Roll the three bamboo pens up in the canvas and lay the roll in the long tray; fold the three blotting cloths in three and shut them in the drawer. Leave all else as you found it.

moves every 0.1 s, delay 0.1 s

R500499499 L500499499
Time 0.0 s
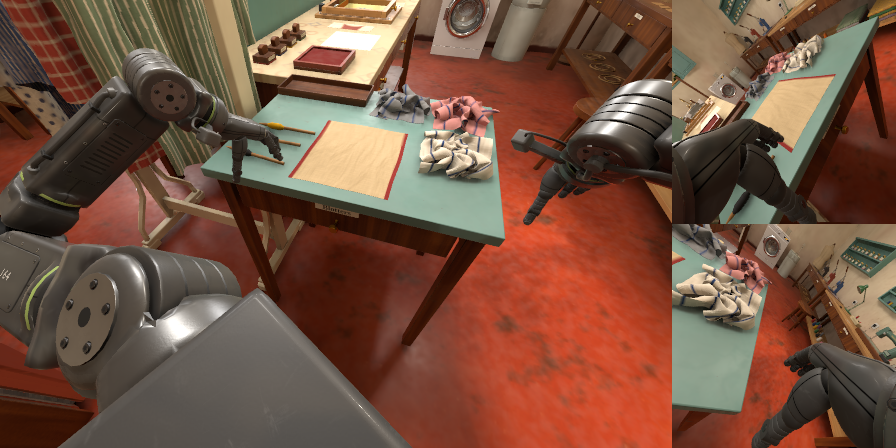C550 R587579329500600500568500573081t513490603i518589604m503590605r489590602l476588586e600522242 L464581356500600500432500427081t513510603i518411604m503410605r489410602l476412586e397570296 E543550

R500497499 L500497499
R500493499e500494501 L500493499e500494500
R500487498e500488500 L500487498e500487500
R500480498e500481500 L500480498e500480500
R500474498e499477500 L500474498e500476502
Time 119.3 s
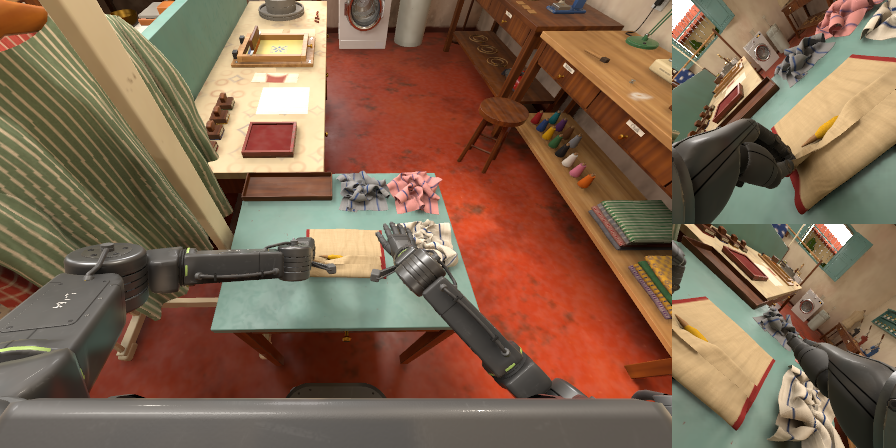C555 R538654334500599513499487599025t546587562i522621581m503629586r485621582l467603572e586620246 L483667337500600499500499400000t515459601i520453605m507456604r492464547l482465543e417594291 E500554

L499490497
L499490498
L500490499
L500490499
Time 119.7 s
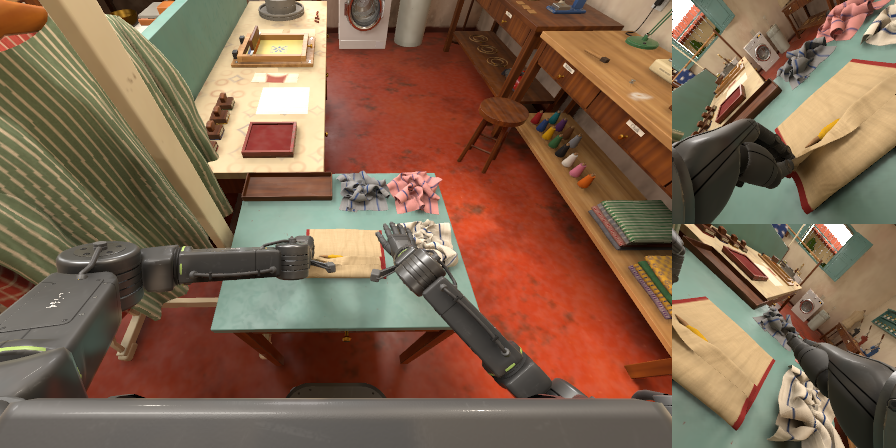C555 R538654334500599513499487599025t546587562i522621581m503629586r485621582l467603572e586620246 L483663336500600499500499400000t515459601i520453605m507456604r492464547l482465543e415593291 E500554

L500490501e499494504
L500491502e499493504
L500491503
L500492502
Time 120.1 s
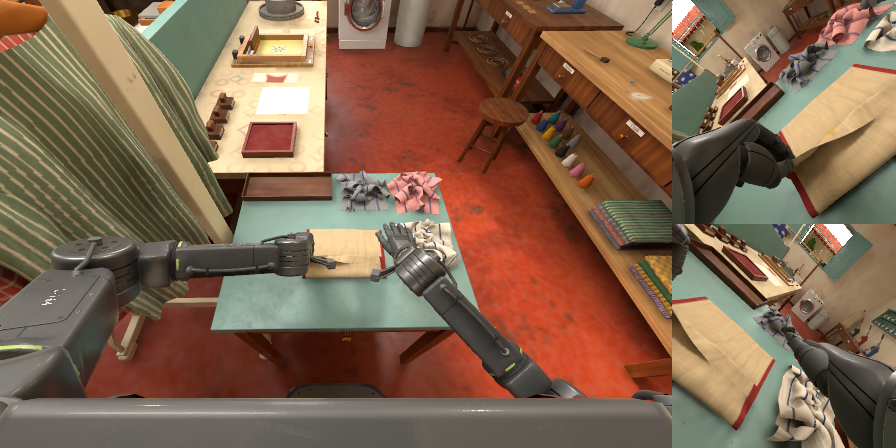C555 R538654334500599513499487599025t546587562i522621581m503629586r485621582l467603572e586620246 L483660337500600499500499400000t515458601i520453605m507456604r492464547l482465543e414591292 E500554

L500493502
hold
L500498501
L500499500
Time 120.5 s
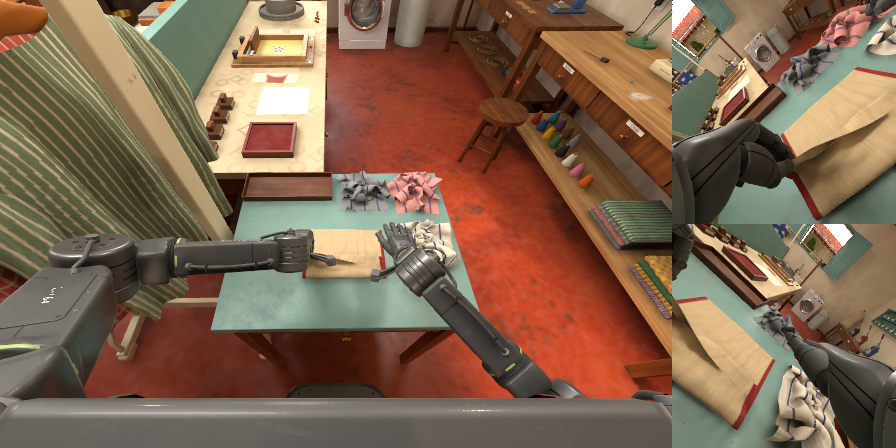C555 R538654334500599513499487599025t546587562i522621581m503629586r485621582l467603572e586620246 L483658338500600499500499400000t515458601i520453605m507456604r492464547l482465543e414590293 E500554

hold
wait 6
Lm497511493
hold
hold
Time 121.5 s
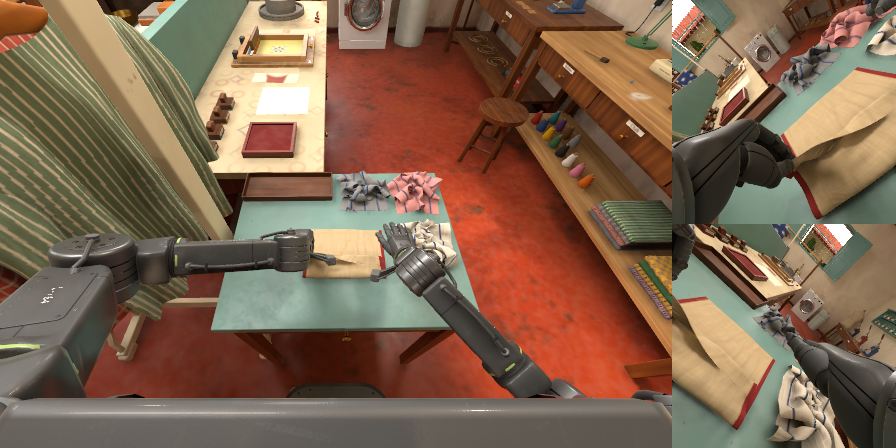C555 R538654334500599513499487599025t546587562i522621581m503629586r485621582l467603572e586620246 L483658338500600499500499400000t515458601i520453605m507456604r492464547l482465543e414590293 E500554

Lm499509495
Lt502486492m500502499
Lm500501500
Li496516493
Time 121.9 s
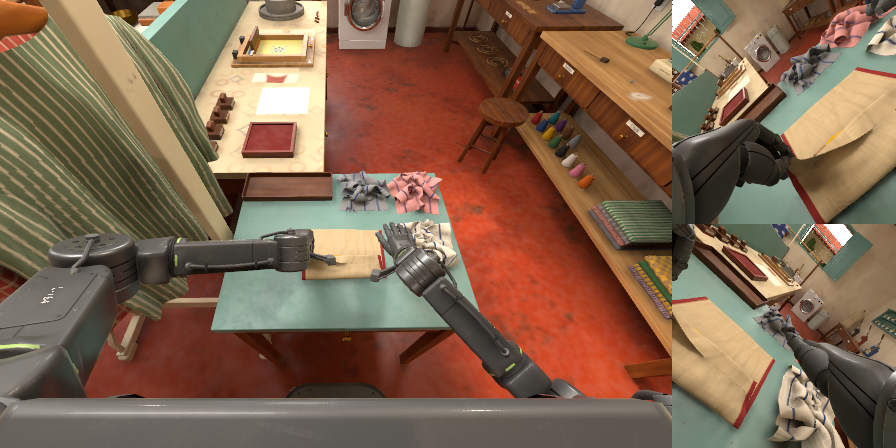C555 R538654334500599513499487599025t546587562i522621581m503629586r485621582l467603572e586620246 L483658338500600499500499400000t514453599i521452605m505465599r492464547l482465543e414590293 E500554

hold
hold
Lm500501500
hold
hold
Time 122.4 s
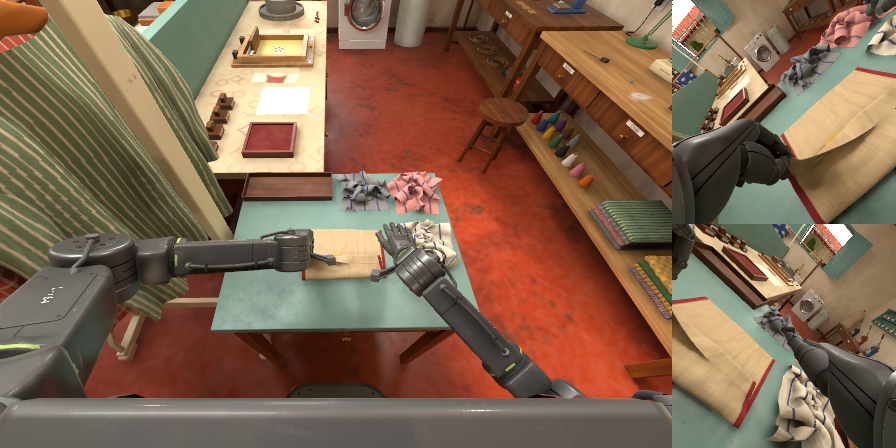C555 R538654334500599513499487599025t546587562i522621581m503629586r485621582l467603572e586620246 L483658338500600499500499400000t514452598i519452606m504465599r492464547l482465543e414590293 E500554

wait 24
Rt502499501i500499501
Rt515486508i499493507m501496504r500495506l500499501
Rt519463524i499482516m501485513r502463519l501487510
Rt503438536i498475519m502470517r505425506l508451513
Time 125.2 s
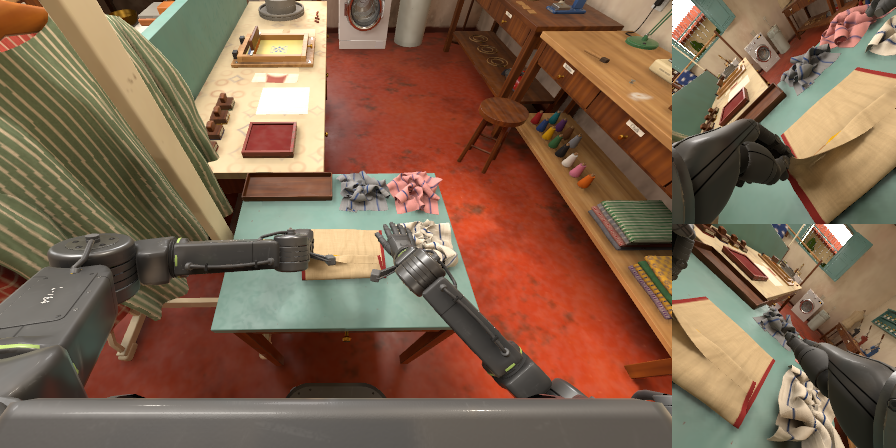C555 R538654334500599513499487599026t550585564i522619584m504628586r485620583l467603572e586620246 L483658338500600499500499400000t514452598i519451606m504466598r492464547l482465543e414590293 E500554

Rt468424535m501468514r506422474l514434490
Rt453436521i499484508m501478507r504451457l512446469
Rt459460506m500488503r502484468l511477469
Rt478480498m500495501
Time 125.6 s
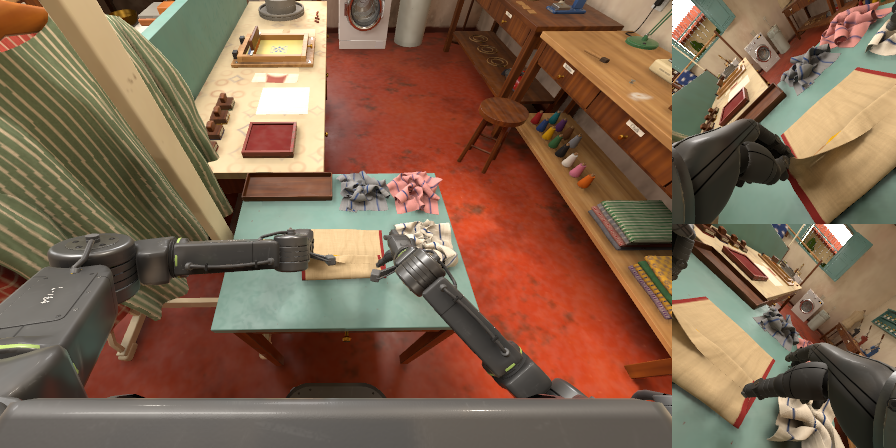C555 R538654334500599513499487599065t546519603i520596601m505597604r490540579l474542577e586620246 L483658338500600499500499400000t514452598i519451606m504466598r492464547l482465543e414590293 E500554

Ri500499501r500499495l501500494
Rt496496499l501500496
hold
Rt498501500i500498501
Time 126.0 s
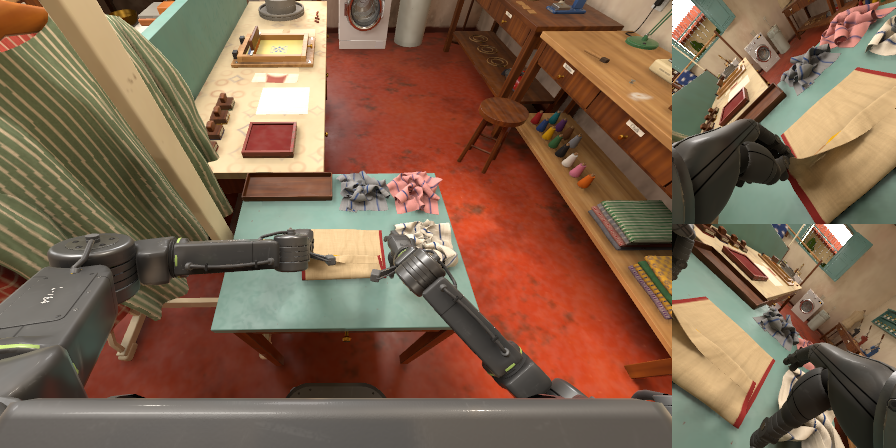C555 R538654334500599513499487599081t514490603i520590604m505590605r491534557l482533552e586620246 L483658338500600499500499400000t514451598i519452606m504466598r492464547l482465543e414590293 E500554

Rt499506501i500491501m500494500l500500499 L500499500
R499501500499501500500t500512501i500486501m500488500 L500499502
R497502501498501500500t500515501i500488500m500488500 L499499504501500500500
R496503503496500500500t500513500i500489500m500488500 L499500506
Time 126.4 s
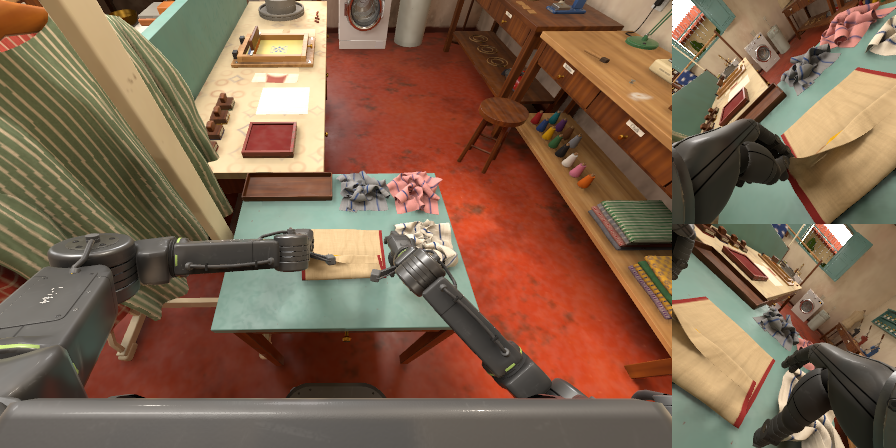C555 R538654334500599513499487599074t513495604i520580606m505584605r491533556l482533550e586620246 L483658338500600499500499400000t514451598i519452606m504466598r492464547l482465543e414590293 E500554

R495504503496500500500t500512500i500488500m500488500 L499500507
R496504503496500499500t500513500i500488500m500488500 L499500507
R496505503496500499500t500506500i500493500m500488500 L499500507
R496504503496500500500t500504500i500495500m500495500 L499500506
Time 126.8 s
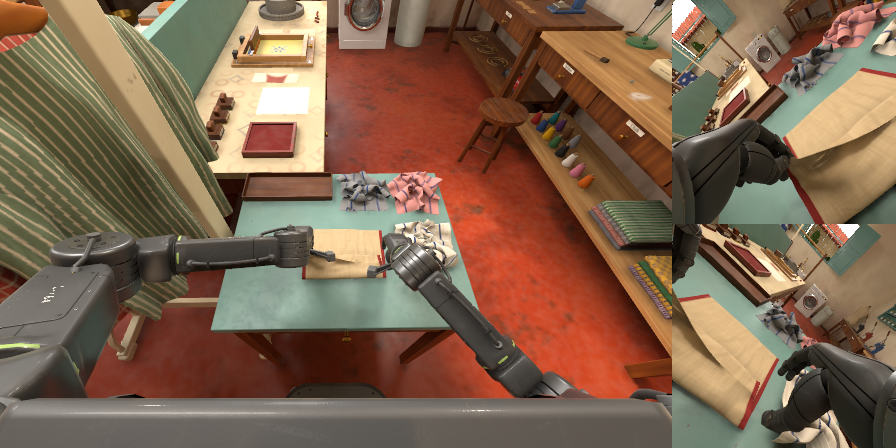C555 R536656335500600509500491600043t513511605i520566605m505569605r491533556l482533550e584621249 L483658341500600500500500400000t514451598i520452606m504467598r492464547l482465543e415590293 E500554

R496505503496500500500t500503500m500496500 L499501506
R497505502496501500500m500498500 L499501506
R497505502t500504499i500497499m500497499r500500499 L499502506
R497505502498500500500t501513497i499493498m500493498r500500498l500501498 L500502506
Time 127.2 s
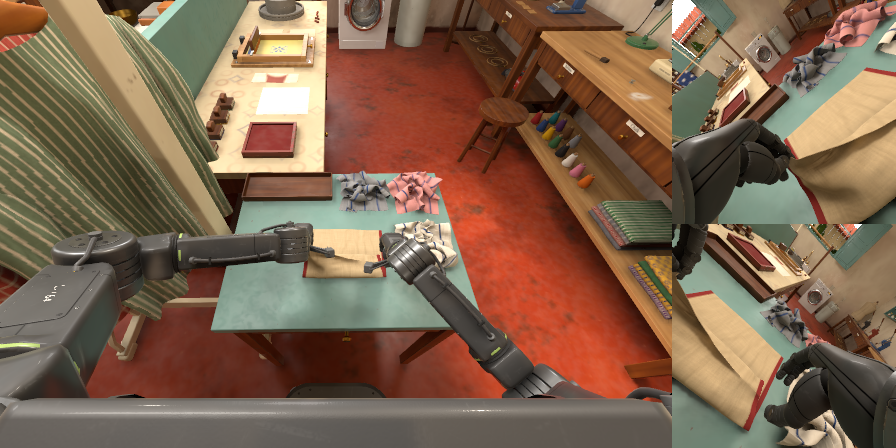C555 R535658336501600504500496600032t513516605i520561605m505562605r491533556l482533550e582621252 L483659343500600500500500400000t514451598i520452606m504467598r492464547l482465543e415590294 E500554

R497505502498500500500t500501500i500501500m501500500r500501500l501500500 L500503506
R497505502498500500500i500502501m500502501r500500501l500500501 L500504505
R497505502498500500500r500500501l500500501 L499505505
R497506502498500500500i500501500 L499506505
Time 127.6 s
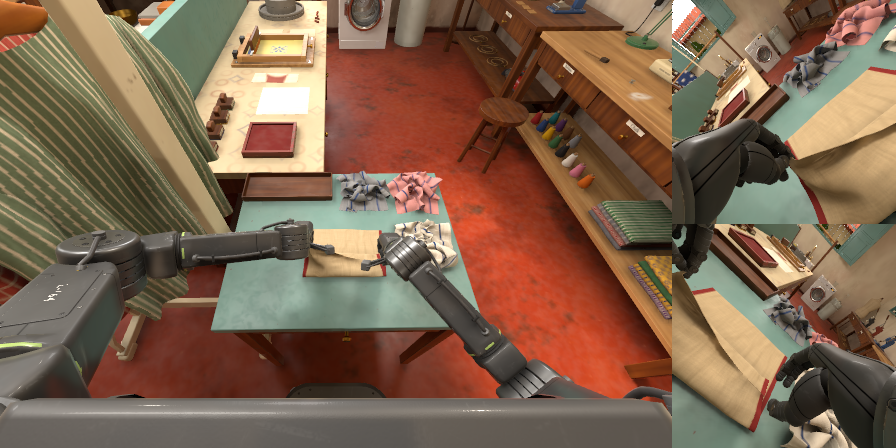C555 R534660337501600501500499600026t513521604i520559605m506559605r491534555l482533550e580622253 L483660346500600500500500400000t514451598i520452606m504467598r492464547l482465543e416590294 E500554

R498505502 L500506504
R499504502499500500500t500499500 L500505503
R499502501 L500503502
R499501500
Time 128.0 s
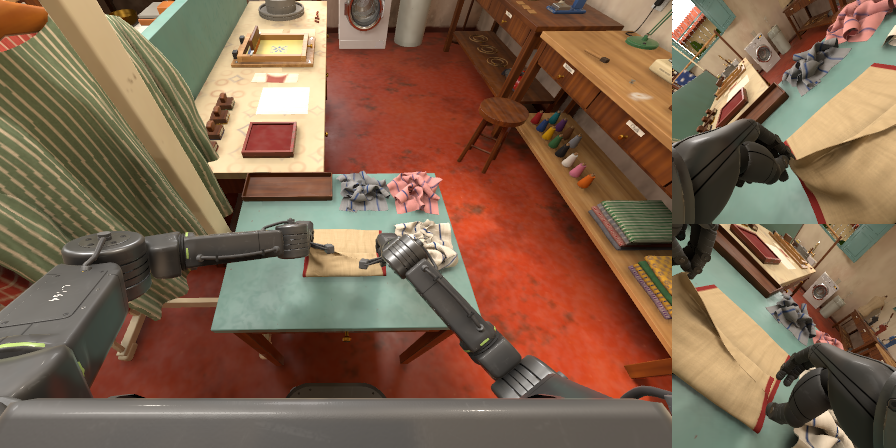C555 R533662338501600499500501600029t513519604i520560605m505561605r492534556l482533550e579622254 L482662347500600500500500400000t514450598i520452606m504467598r492464547l482465543e418591294 E500554

hold
hold
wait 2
R497498500500500502500t500499500i500501500m500501500 L500499499501500498500
R493496502500500503500 L499499499501500496500
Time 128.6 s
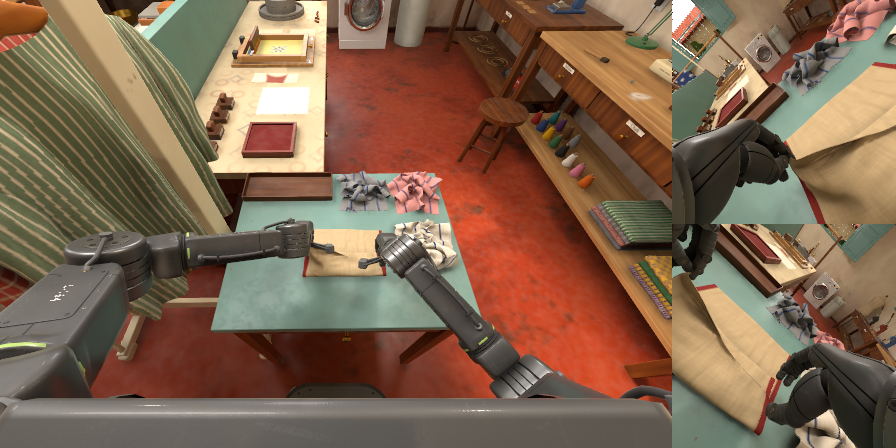C555 R533662338501600499500501600030t513518604i520560605m505561605r491534556l482533550e579622255 L482662348500600500500500400000t514450598i520452606m504467598r492464547l482465543e418591294 E500554

R488494504500500505500 L499500499500500494500e494498498
R484494506500500507500 L498500499500500493500
R482494506501500508500 L499500499500500493500
R481495506501500508500 L499499499500500492500
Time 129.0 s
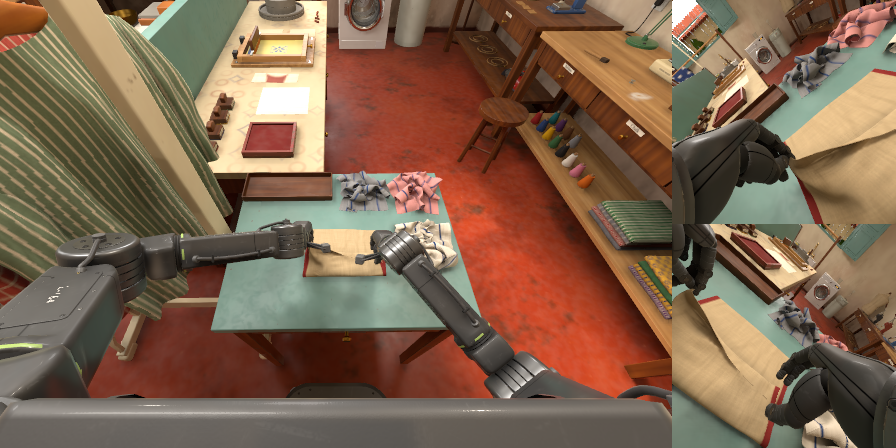C555 R529661340494600498500502600032t512517604i520561605m505562605r492534556l482533550e577622256 L482663348507600500500500400000t514450598i520452606m504467598r492464547l482465543e416591293 E500554

R481496504501500508500 L499499499500500492500
R481498504501500508500 L499499499500500492500
R480500503501500508500 L499500498500500492500
R479502503500500508500 L498500499500500492500
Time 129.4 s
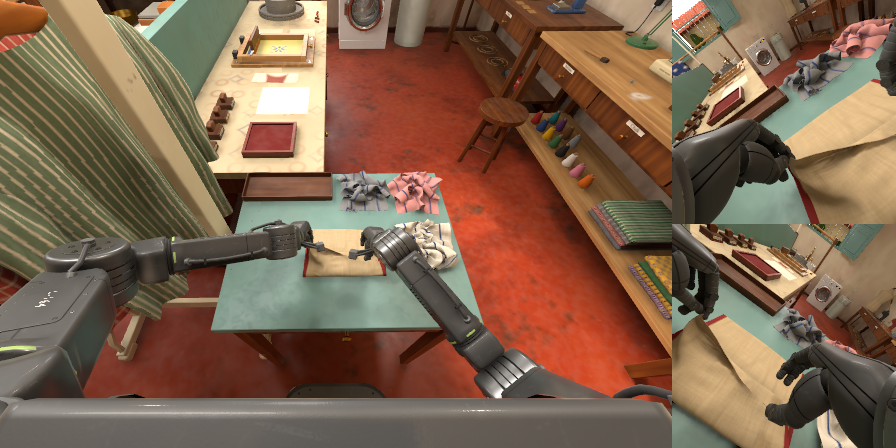C555 R522660342485599499500501600032t512517604i520561605m505562605r491534556l482533550e574623257 L482663348516599500500500400000t514450598i520452606m504467598r492464547l482465543e413591291 E500554

R478504502500500507500 L499500499500500491500
R479506502500500507500 L499499499500500491500
R483507502501500506500 L499500499500500491500
R488508502501500506500 L499500499500500493500
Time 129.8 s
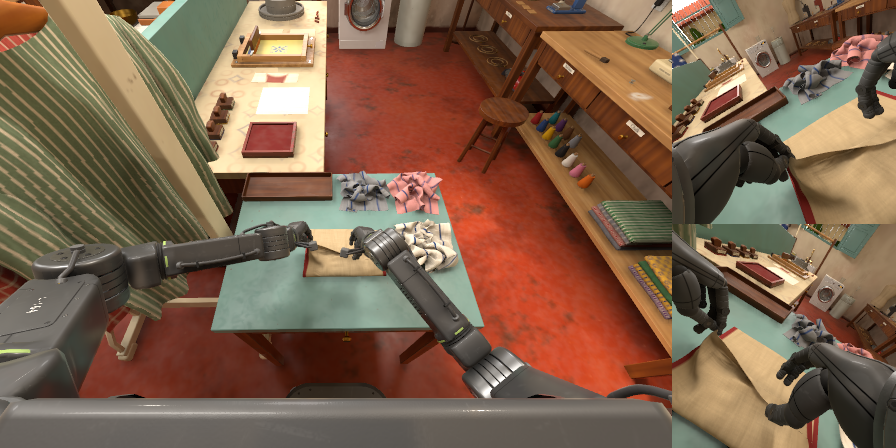C555 R514661343476597499500501600032t512517604i520561605m505562605r492534556l482533550e569623258 L482663348526597500500500400000t514450598i520452606m504467598r492464547l482465543e411591289 E500554

R493508501 L499499499500500495500
R497509501 L500499499
R499510500
R500511500
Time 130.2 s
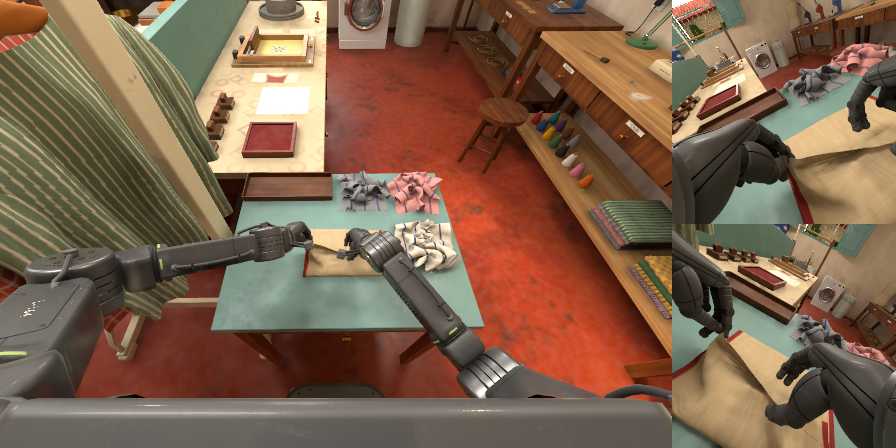C555 R511664344472596500500500600032t512517604i520561605m505562605r491534556l482533550e567624258 L482662348531595500500500400000t514450598i520452606m504467598r492464547l482465543e409592287 E500554

R500509500
R500508500
hold
hold
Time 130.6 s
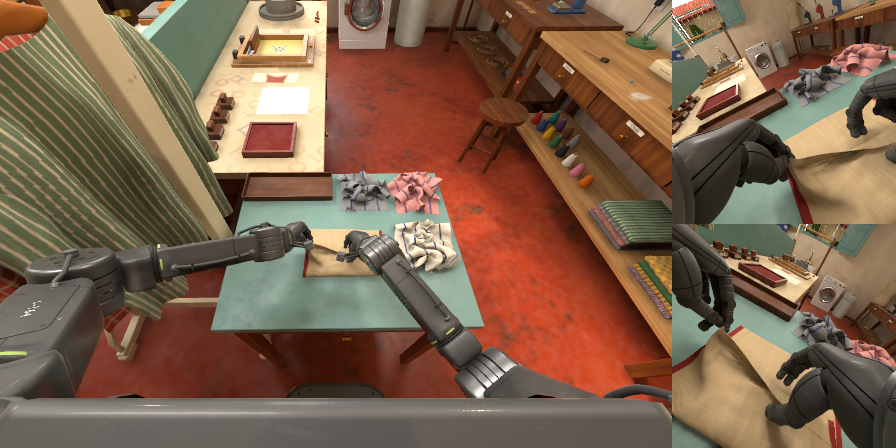C555 R511667344472596500500500600032t512517604i520561605m505562605r492534556l482533550e566624258 L482663348532595500500500400000t514450598i520452606m504467598r492464547l482465543e409592287 E500554

hold
hold
R499499500t500498500i500502500m500502500e503498506
R497498500e504497509
R494498502t500498500e504496511 L500500500
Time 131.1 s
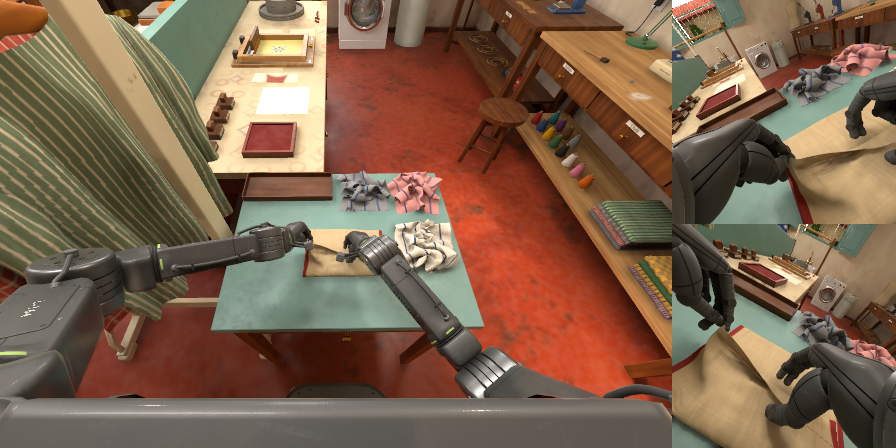C555 R511668344472596500500500600032t512517604i520562605m505562605r491534556l482533550e566624258 L482663348532595500500500400000t514450598i520452606m504467598r492464547l482465543e409592287 E500554

R493498502e501497510
R492498503501499500500e498498509 L500501500
R493498504e496498508 L500501500
R494498504e497498508 L501501501
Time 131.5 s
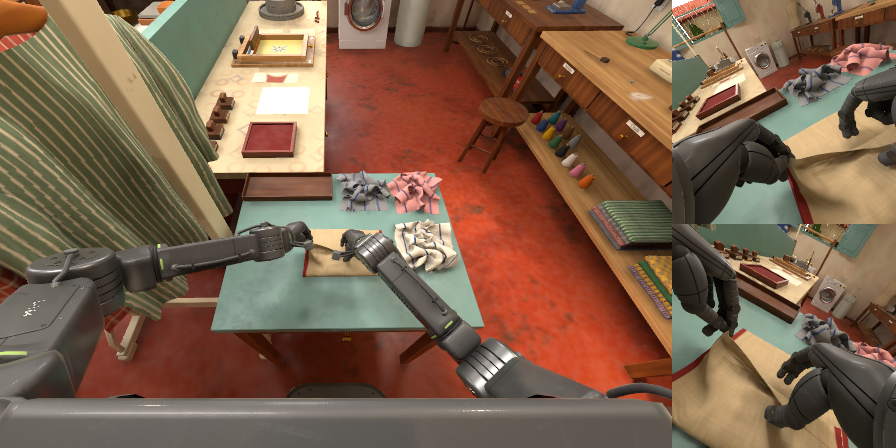C555 R508667345472596500500500600036t512515604i520563605m505564605r491534556l482533550e567623261 L482663348532595500500500400000t514450598i520452606m504467598r492464547l482465543e409592287 E500554

R495499504e499497509 L501501501501499501500
R496499504501500500500e502496510 L501502501
R498499505e503495510 L500502501
R500500506501500500500e501496509 L500504502500500500500
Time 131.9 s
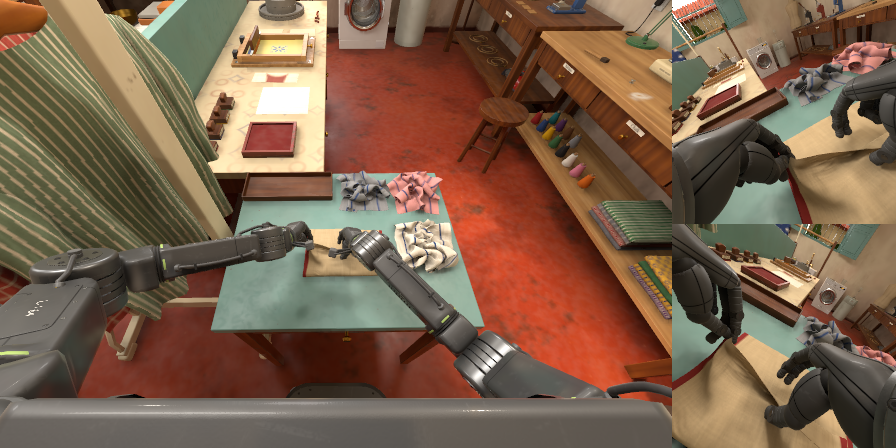C555 R507667347473596501499499600036t512515604i520563605m505564606r492534556l482533550e567622264 L482664349531595501501501400000t514450598i520452606m504467598r492464547l482465543e410592287 E500554

R500500507501500500500e499497508 L500505502
R500502508 L501506502
R500502507501500500500 L501506502
R500502506 L501505502
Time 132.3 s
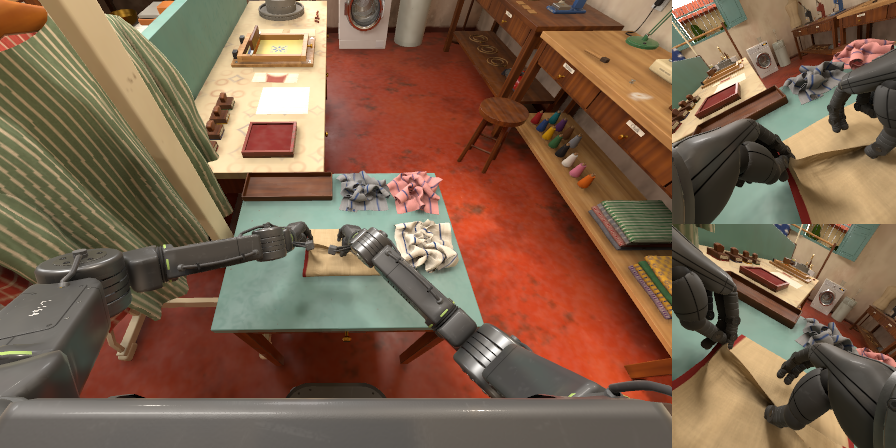C555 R506668350473596502499498600035t512515604i520563605m505564605r492534556l482533550e567621266 L482665350531595501501500400000t514450598i520452606m504467598r492464547l482465543e411593288 E500554

R501503504501500500500 L500504502
R501502503 L500503501
R502502502501500499500 L500502501
R504501501 L500502500
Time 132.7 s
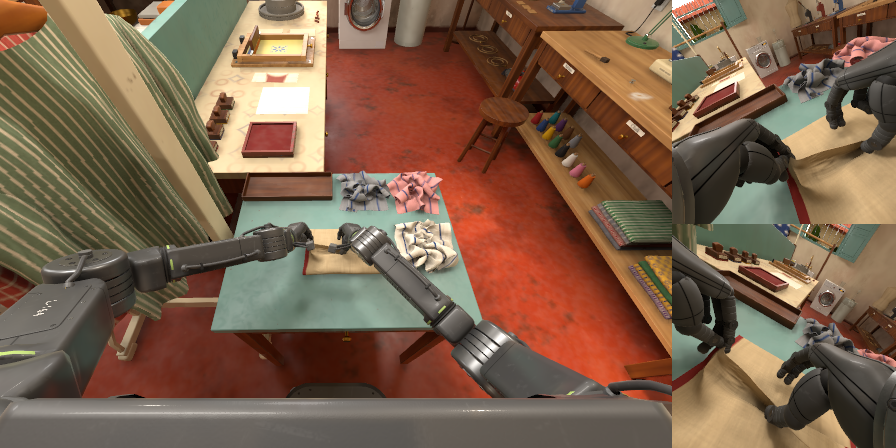C555 R507669352473596502499497600036t512515604i520563605m505564605r491534556l482533550e566620268 L482667350531595501501500400000t514450598i520452606m504467598r492464547l482465543e412594288 E500554

R505502501501500499500
R507501501 L501501500
R508501501501500499500 L501501500
R509501500
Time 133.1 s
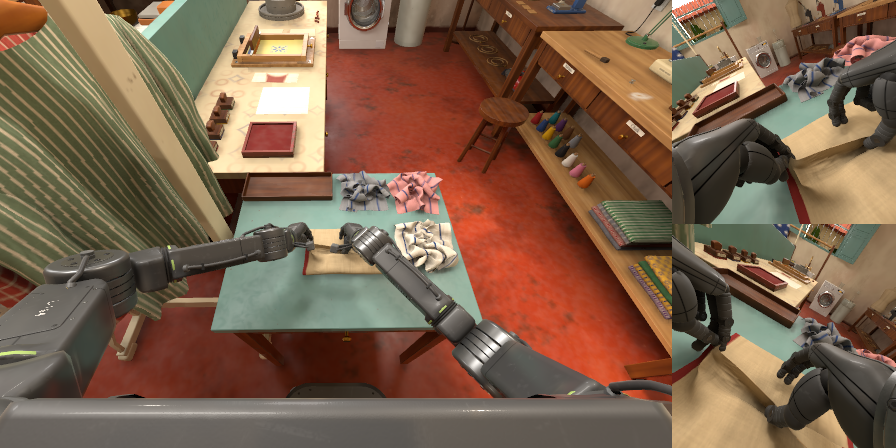C555 R508669352474596503499496600036t512515604i520563605m505564606r491534556l482533550e566620268 L482668351531595501501501400000t514450598i520452606m504467598r492464547l482465543e412594288 E500554

R509501500501500499500 L500501499
R510501499
R511501499501501499500e502501496
R511501499e502501496
